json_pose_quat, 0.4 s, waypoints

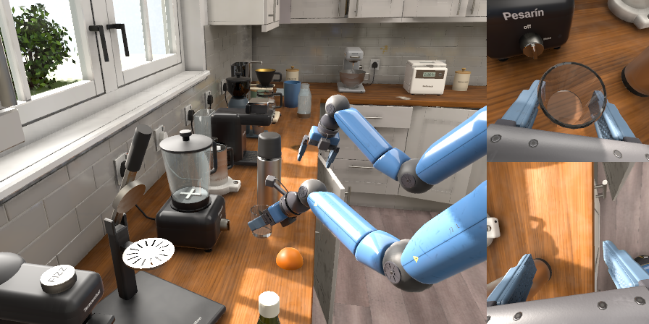R 637 -419 166, 34 -12 -93, -86 -45 -25, 94. L 680 -103 73, 75 -13 -65, -17 -99 0, 69. Camera 213 767 671, 48 -79 -38, -86 -51 -2
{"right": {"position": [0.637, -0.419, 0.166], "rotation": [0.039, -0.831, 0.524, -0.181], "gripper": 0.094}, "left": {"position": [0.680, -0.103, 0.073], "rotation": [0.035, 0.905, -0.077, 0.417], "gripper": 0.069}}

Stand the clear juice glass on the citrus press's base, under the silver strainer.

{"right": {"position": [0.636, -0.419, 0.167], "rotation": [0.039, -0.831, 0.524, -0.182]}, "left": {"position": [0.674, -0.020, 0.095], "rotation": [-0.005, 0.908, 0.004, 0.419], "gripper": 0.064}}
